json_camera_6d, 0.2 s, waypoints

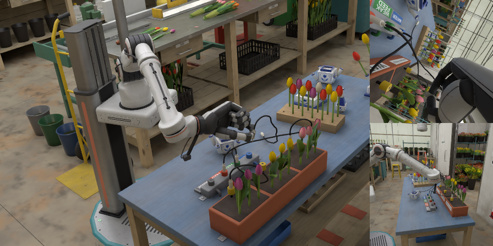R 244 35 1489, 95 26 -16, 27 -47 84, 0, tips 24 53 153, 27 78 156, 9 64 89, -14 61 80, -31 59 72. Base. Camera 997, -11 -88 -47
{"arm": {"position": [0.244, 0.035, 1.489], "rotation": [-0.138, 0.844, 0.518, 0.270, -0.471, 0.840], "gripper": 0.000, "thumb": [0.024, 0.053, 0.153], "index": [0.027, 0.078, 0.156], "middle": [0.009, 0.064, 0.089], "ring": [-0.014, 0.061, 0.080], "little": [-0.031, 0.059, 0.072]}, "base": [0.000, 0.000, 0.000]}

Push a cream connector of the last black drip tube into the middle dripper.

{"arm": {"position": [0.268, 0.077, 1.483], "rotation": [-0.042, 0.850, 0.525, 0.343, -0.481, 0.807], "gripper": 0.000, "thumb": [0.030, 0.080, 0.138], "index": [0.032, 0.053, 0.140], "middle": [0.009, 0.064, 0.090], "ring": [-0.014, 0.062, 0.079], "little": [-0.030, 0.059, 0.072]}, "base": [0.000, 0.000, 0.000]}
